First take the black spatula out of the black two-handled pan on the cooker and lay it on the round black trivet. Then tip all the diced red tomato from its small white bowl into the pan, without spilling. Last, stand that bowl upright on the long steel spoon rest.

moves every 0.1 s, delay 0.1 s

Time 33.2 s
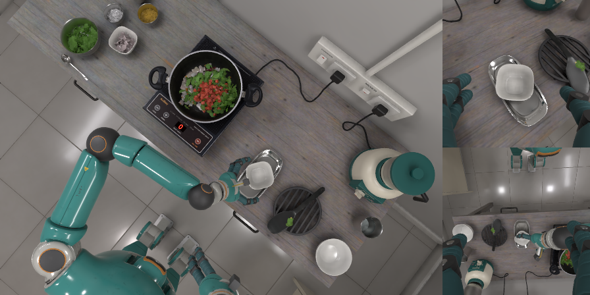C586 R500677191500600500422500563126t500425646i512574647m488574647e527656133 L523762242563576516525500403116t500567646i512434647m488434646e421716268

L500500500
hold
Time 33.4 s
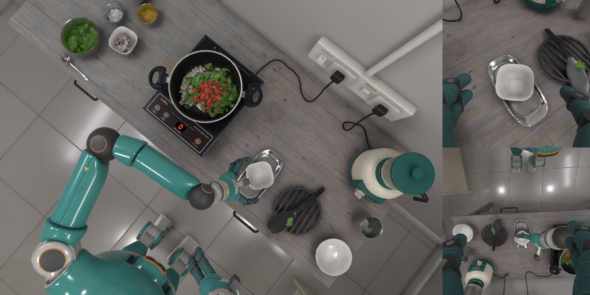C586 R500677191500600500422500563126t500425646i512574647m488574647e527656133 L523762242563576516525500403116t500567646i512434647m488434646e421716268

hold
hold
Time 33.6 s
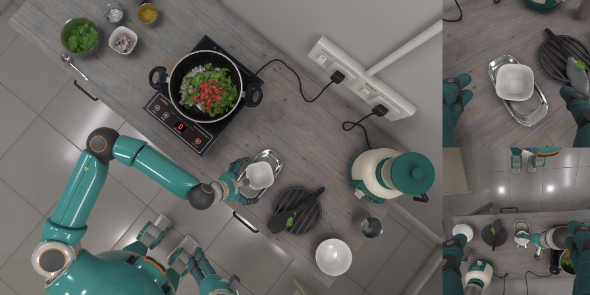C586 R500677191500600500422500563126t500425646i512574647m488574647e527656133 L523762242563576516525500403116t500567646i512434647m488434646e421716268

hold
hold
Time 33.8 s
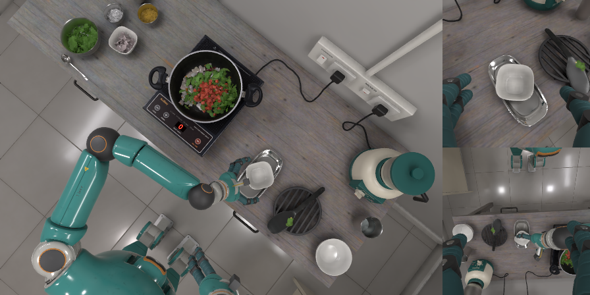C586 R500677191500600500422500563126t500425646i512574647m488574647e527656133 L523762242563576516525500403116t500567646i512434647m488434646e421716268

done
